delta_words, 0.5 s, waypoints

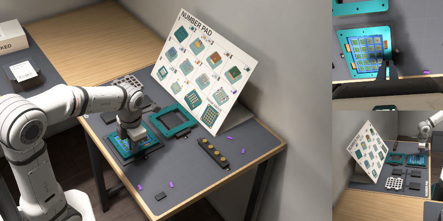R -106 950 823, 1 100 0, 56 0 -83, 7. Camera 985, 0 69 73, 100 0 0

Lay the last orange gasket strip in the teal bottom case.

R near 1 tipaway 0 open 15
